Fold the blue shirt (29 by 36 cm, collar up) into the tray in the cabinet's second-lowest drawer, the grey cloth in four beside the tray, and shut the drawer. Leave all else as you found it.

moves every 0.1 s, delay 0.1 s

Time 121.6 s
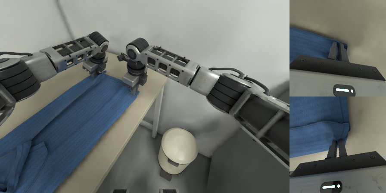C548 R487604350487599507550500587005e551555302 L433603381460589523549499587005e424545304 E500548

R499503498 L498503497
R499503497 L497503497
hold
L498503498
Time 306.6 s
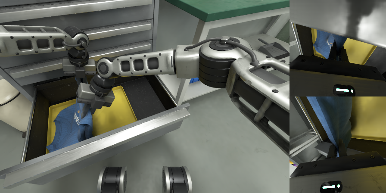C550 R443602310446578469574562527008e538538305 L429602349476597490591526534009e404526297 E500550

R492500495500498500500 L489500493500498500500 B500500490
R493500495500498500500 L490500494500498500500 B500500492
R495500496 L492500495500498500500 B500500495
R495500497500499500500 L493500496 B500500497
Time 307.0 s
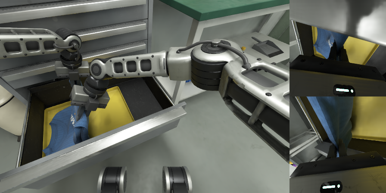C550 R439602308448578467573561531008e534539304 L424602346476597490589526537009e399526294 E500550

R496499498500499500500 L494500497499499500500
R497499498499499500500 L496500497
R498500498 L497500498500499501500
hold
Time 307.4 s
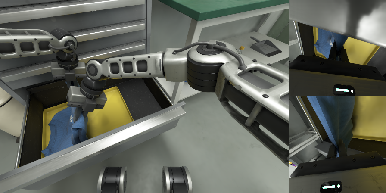C550 R438601307448578466572561532008e532540303 L421602345477597489589526538009e397526293 E500550

L499499500500500500500
hold
L500500500
hold
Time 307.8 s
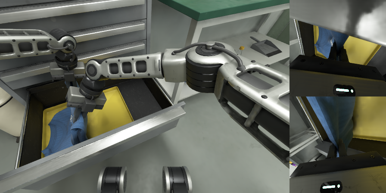C550 R437602307448578465572561532008e532540303 L421602344476597489588526539009e397526293 E500550

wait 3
R502502501 L502501501
R504504502 L504503502
R506506503500499500500 L506505503500499501500
R507507503 L507507503
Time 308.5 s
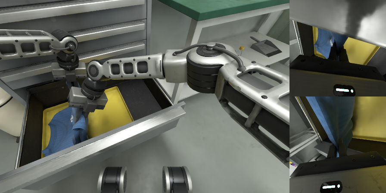C550 R438602307448578465572561532008e532540303 L421602345476597489588526539009e398526293 E500550

R509508504 L509509504
R511509505 L510509505
R512510505 L511510505500500501500
R512510505 L511510505
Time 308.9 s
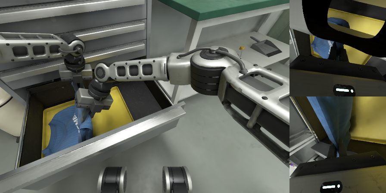C550 R443607309449579465572561533008e535542304 L426606347476596489588527540009e401528296 E500550

R511510505 L511510505499500501500
R511510505 L511510505
R511511505500499500500 L511511505500500501500
R511511505 L511510505
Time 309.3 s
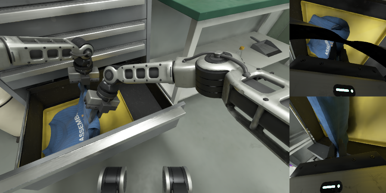C550 R448611311449579465572561533008e539545304 L431611349475596488587528540009e407531299 E500550

R512510506 L511510505500500501500
R512510506 L511510505
R511510505 L511510505499500501500
R511511505 L510511505
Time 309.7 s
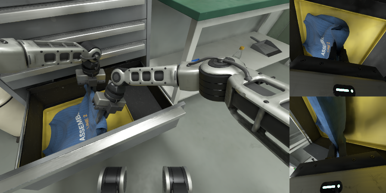C550 R453616313449579465571561533008e542548304 L435616351474596488587529540009e412534302 E500550

R510511505 L511511505500500501500
R510511505e505504499 L511511505500500502500
R511511505e504503500 L510511505
R511511506 L510511505499500501500
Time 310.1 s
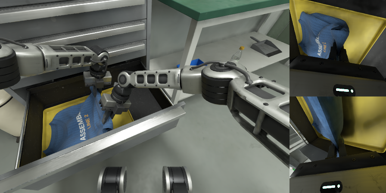C550 R457620315449578465572561533008e544551303 L440620353472595487586530540009e420538304 E500550

R510511505 L510511505499500501500
R510511505 L510511505
R511511505500499500500 L510511504500500501500
R511511505 L510510505500500502500
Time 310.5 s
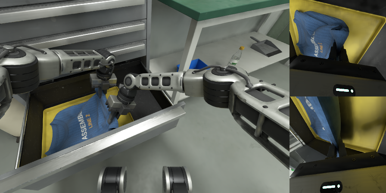C550 R462626318449579465571561534008e546553303 L444626355471595486586532540009e427543305 E500550

R509509504 L509509505
R507508504 L507508504499500501500
R505506503 L506506502
R504504502 L504504501
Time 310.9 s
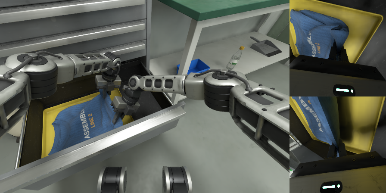C550 R466629320449579464571561534008e547556302 L448629357469594485585534540009e436547306 E500550

R503502501 L502502501
hold
hold
L500500500
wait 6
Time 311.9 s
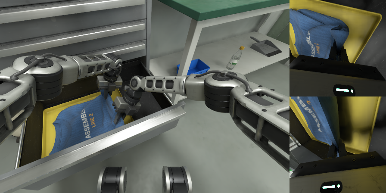C550 R467630320450579464571561534008e548557302 L449630357469594486585534540009e438548306 E500550

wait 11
R502503501 L502503501500499501500
R504506502 L504506502
R505507502 L506508502
R506506503500500500512 L506507503500500499512
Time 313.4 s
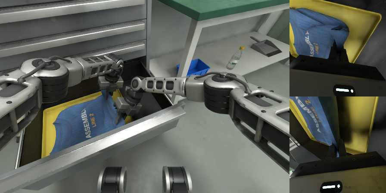C550 R468632321449578464571561534008e548558301 L450632358469594485584534541009e442550305 E500550

R505505503 L505505502501500498500
R504503502500500501512 L503502502501500498512
R503501501 L503500502501500498500
R503499502 L504500502501500497500
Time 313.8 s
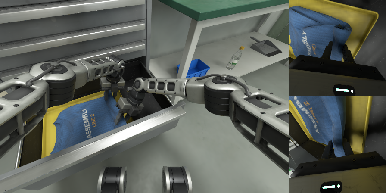C550 R470634322449578464571562534032e548559301 L452634359472595486585532541033e445552305 E500550

R505497503 L505497503502500496500
R508495504 L507495504503500495500
R510492504 L510492505504500494500
R511490505500500499503 L511490505503500493500
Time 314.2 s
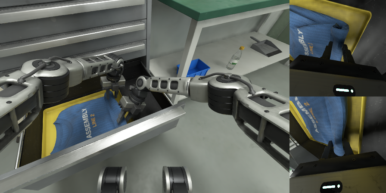C550 R472632323449578464571562534032e550558301 L455632360478597489587525542033e442550305 E500550

R512487506e511487505 L511487505503500493500
R511484504500500498500 L511484505503500494500
R511481504501500498500 L511481504503500495500
R510479503501500498500 L510478503502500496500
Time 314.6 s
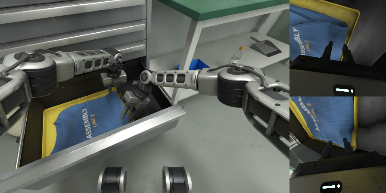C550 R477626325451579465572560534035e555554303 L460626362487599494589514543033e436546306 E500550

R508475503501500498500 L508475502502500496500
R506472502501500498500 L507473502502500496500
R504472501 L504473501501500496500
R503474500e508483503 L503474500
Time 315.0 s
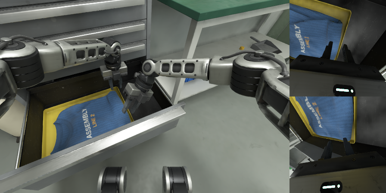C550 R481615326453581466574558535035e561546305 L463615363493600497590507543033e431540307 E500550

R502478499e507484502 L502477500500500499500
R501483499 L501482499
R500491499 L500491499
hold
